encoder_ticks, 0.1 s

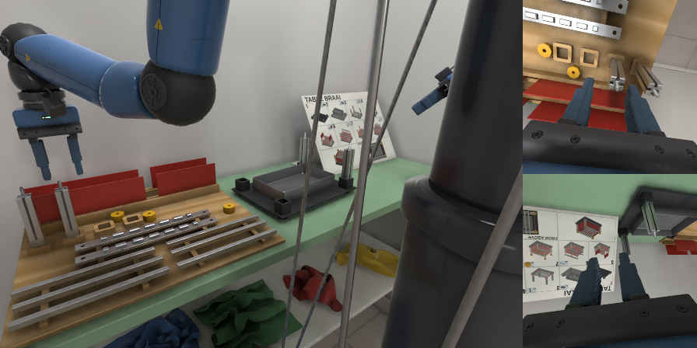R joints 47 2 109 48 -108 -78, 432 -361 252, 47 53 -70, -75 66 0, 26. L joints 53 7 100 0 -108 -31, 322 530 169, 0 -1 -100, -36 93 -1, 43. Torso joints 845. Base. Camera -283 260 362, 91 -20 -35, -22 -98 0
2582,2075,3287,2597,814,1160,26,2647,2131,3185,2053,824,1693,43,845,0,0,2048

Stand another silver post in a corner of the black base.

2583,2075,3286,2597,814,1160,26,2657,2144,3170,2049,830,1682,43,845,0,0,2048
